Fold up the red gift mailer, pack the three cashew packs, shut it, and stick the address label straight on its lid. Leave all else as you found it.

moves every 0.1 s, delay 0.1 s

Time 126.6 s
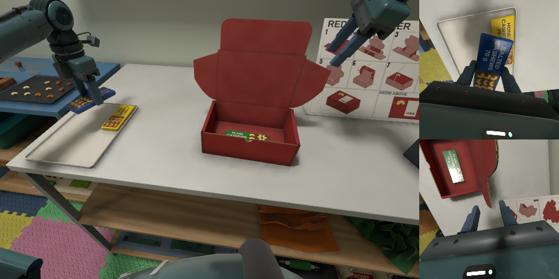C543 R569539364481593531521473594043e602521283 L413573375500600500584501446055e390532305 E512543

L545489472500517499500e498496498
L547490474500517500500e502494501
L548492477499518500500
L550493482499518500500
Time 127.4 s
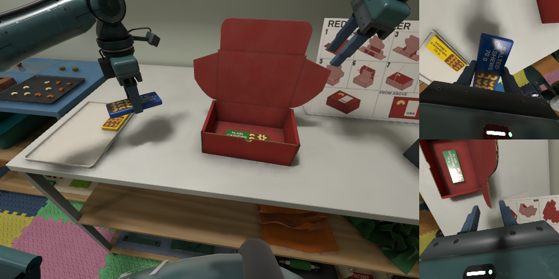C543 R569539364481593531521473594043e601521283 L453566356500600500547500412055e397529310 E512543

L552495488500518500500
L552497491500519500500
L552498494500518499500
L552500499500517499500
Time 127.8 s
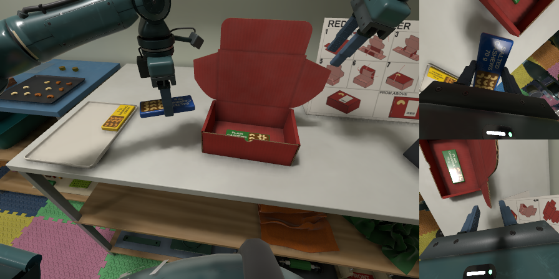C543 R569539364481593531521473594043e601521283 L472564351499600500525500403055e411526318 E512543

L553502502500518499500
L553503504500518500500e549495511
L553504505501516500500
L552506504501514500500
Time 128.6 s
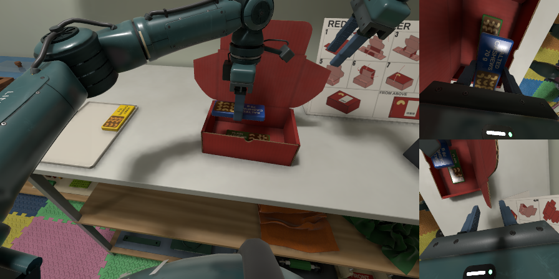C543 R569539364481593531521473594043e601521283 L517568352500600499479499402055e451527325 E512543

L511545503501500500500e509519500
L502535502
L499520500
L499513500
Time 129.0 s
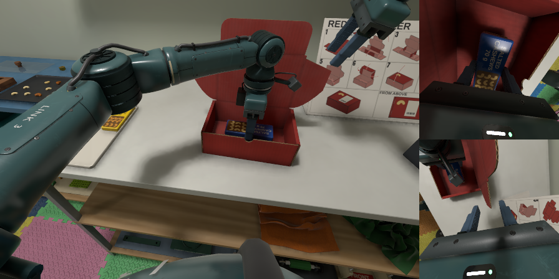C543 R569539364481593531521473594043e601521283 L526586353500600500478500403055e457535324 E512543

L500511501
hold
L500502500500500500513
hold
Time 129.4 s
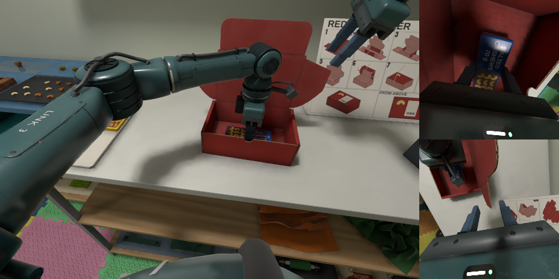C543 R569539364481593531521473594043e601521283 L526591353500600500478500402055e457537325 E512543

hold
hold
hold
hold
L499478500
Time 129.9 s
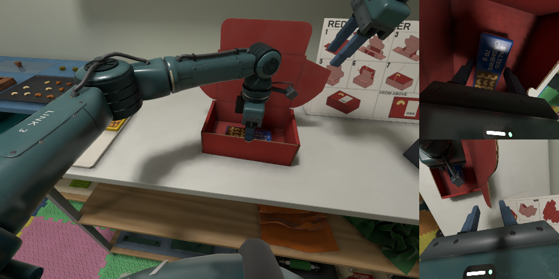C543 R569539364481593531521473594043e602521283 L526591353500600500478500403068e457537325 E512543

L498456499
L493447497500499500500
L485452495500497500500e487475500
L472465494500491500500e472479501
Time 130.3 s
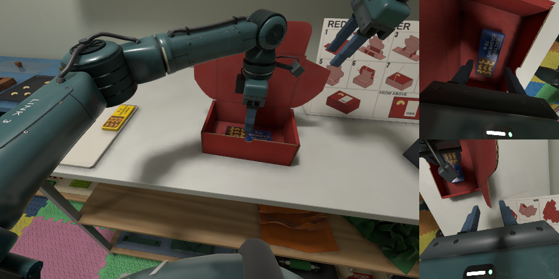C543 R569539364481593531521473594043e601521283 L524574352500600500479500402068e456530324 E512543

L461479494500486500500
L456490495499482500500
L456494496499481500500
L457497496499481500500
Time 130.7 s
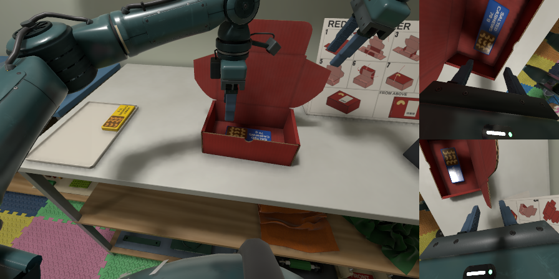C543 R569539364480593531521473594043e602521283 L508565350500600500500500400068e441525325 E512543

L457498497499481501500
L458499500499481501500
L458500504500481501500e464499490
L459501507500481500500
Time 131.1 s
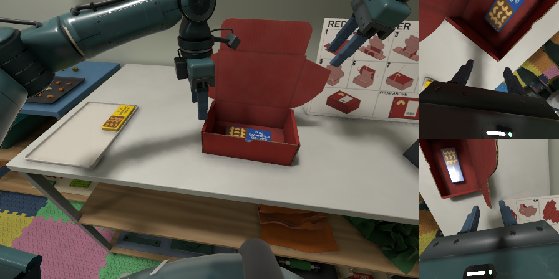C543 R569539364480593531521473594043e601521283 L489564350500600500528500404068e424526323 E512543

L460502510500482500500
L460503511499482500500
L460503512499481501500
L460503512500481501500
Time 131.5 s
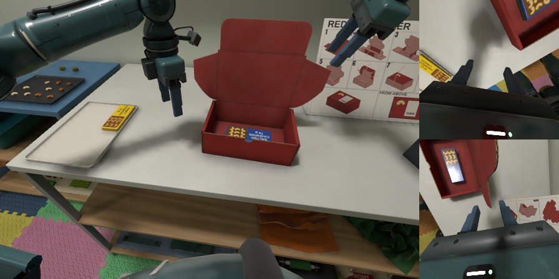C543 R569539364481593531521473594043e602521283 L474565353501600500550500413068e410527318 E512543

L461503512500482500500
L461503513500482500500e479501487
L461504515500481501500e482501488
L461505519500481501500e487502491
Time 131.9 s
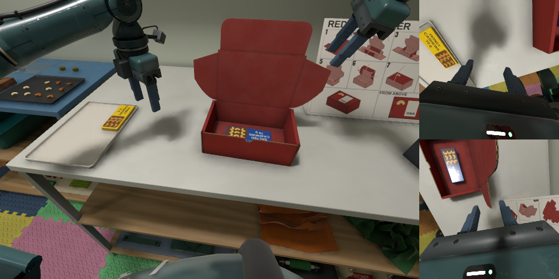C543 R569539364481593531521473594043e602521283 L456566359500600500574500433068e401528313 E512543

L462508522500481500500e490503493
L463509525500481500500
L463509526500482501500
L464510527501482501500
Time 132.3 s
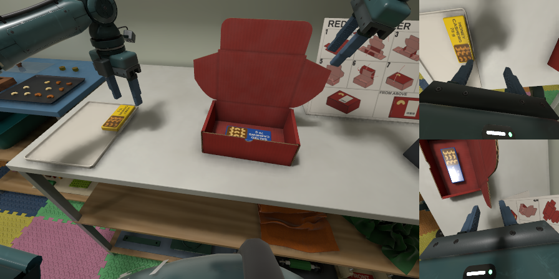C543 R569539364481593531521473594043e601521283 L440569369500600499590499457068e397529310 E512543

L466512527501482500500
L469520524500484500500
L475526519500487501500
L486519511501493501500
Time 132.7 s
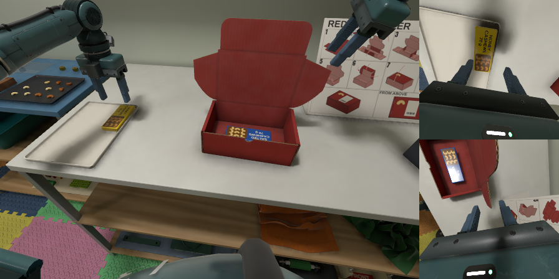C543 R569539364481593531521473594043e601521283 L426576380501600499598499480068e398532311 E512543

L496507504
hold
L500499500500500500500
hold
